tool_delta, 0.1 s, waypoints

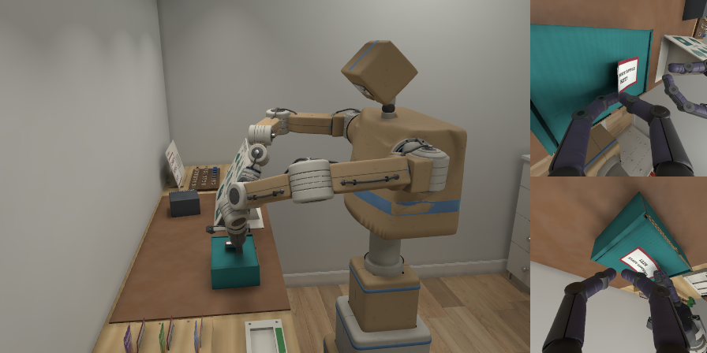R -120 561 1291, -38 83 -41, 73 0 -68, 6, tips 0 -11 146, 0 11 146. L -93 593 1187, 0 74 68, -7 -67 74, 0, tips 0 7 145, 0 -5 146. Base. Camera 693, -1 30 95, 100 3 0

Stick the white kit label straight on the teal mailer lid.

R493524527499501499501t500499500i500501500 L500500500499501500500t500492496i500514493 B500501501
